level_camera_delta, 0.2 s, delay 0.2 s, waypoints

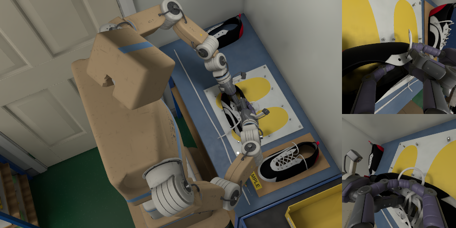R 126 1583 754, 5 51 86, 54 71 -46, 0, tips 0 -8 130, 0 5 132. L 89 1609 747, 38 77 -52, 23 -62 -75, 20, tips 0 19 146, 0 -18 146. Base. Camera 1660, -11 90 41, 99 12 0

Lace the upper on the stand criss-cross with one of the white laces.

R500500500499500499500t500505497i500490494 L501502501499500503489t500493499i500504501 B501500500
